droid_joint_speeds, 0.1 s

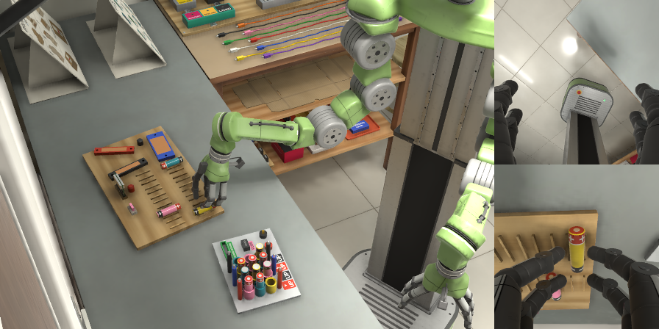R joints 31 -14 55 73 42 -115 -61, 498 -431 60, 32 -12 -94, 36 93 0, 24, tips 19 -20 147, 18 20 146, -18 20 146, -18 -20 146. L joints 11 -16 92 40 111 158 -151, 491 273 160, 0 0 -100, 31 -95 0, 126, tips 18 74 147, 18 -74 147, -18 -74 147, -18 74 147. Torso joints 800. Base. Camera 1392 463 1415, -55 -46 -70, -63 78 -1

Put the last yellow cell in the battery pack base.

[0.20, -0.90, -0.73, 1.30, -0.53, 2.37, -1.29, 0.80, 0.000, 0.000, 0.000, 0.000, 0.007, 0.010, 0.000, 0.000, 0.000, 0.000, 0.000, 0.000, -0.01, 0.04, -0.03, -0.01, 0.00, -0.01, 0.01, 0.00, 0.000, 0.000, 0.000, 0.000, 0.000, 0.000, 0.000, 0.000, 0.000, 0.000, 0.000, 0.000, 0.000, 0.000, 0.000, 0.00]
